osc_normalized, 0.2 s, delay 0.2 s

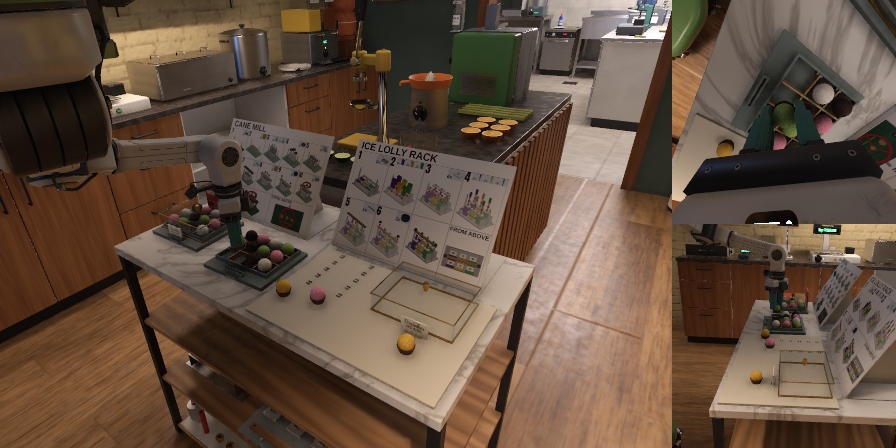R 677 359 904, 0 -1 -100, 48 88 -1, 31. Base. Camera 279 -555 1450, 55 69 -47, 77 -64 -4

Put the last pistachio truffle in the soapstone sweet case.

[0.000, 0.000, 0.000, 0.000, 0.000, 0.000, 0.38, 0.000, 0.000, 0.000]
